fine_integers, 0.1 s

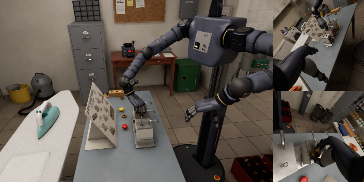R 531 -34 149, 0 0 -100, -46 89 0, 26, tips 15 26 124, 24 67 126, 6 66 125, -10 40 63, -21 39 57. L 420 381 327, 0 0 -100, -57 82 0, 96, tips 15 12 123, 21 -106 124, 4 -106 125, -13 -107 122, -28 -104 102. Base. Camera 934 839 807, -36 -81 -46, -91 41 -2
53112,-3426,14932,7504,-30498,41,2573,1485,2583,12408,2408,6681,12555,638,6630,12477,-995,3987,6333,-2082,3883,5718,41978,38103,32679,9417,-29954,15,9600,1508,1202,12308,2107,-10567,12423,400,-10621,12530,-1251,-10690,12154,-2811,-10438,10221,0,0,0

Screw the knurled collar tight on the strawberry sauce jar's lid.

53037,-3450,14917,4410,-31092,43,1073,2018,6468,10669,2081,4488,11750,583,4857,11731,-994,3987,6033,-1982,3883,5418,41933,38100,32709,9419,-29957,14,9600,1507,1202,12308,2107,-10567,12423,400,-10621,12530,-1251,-10690,12154,-2812,-10438,10221,23,-1,-1
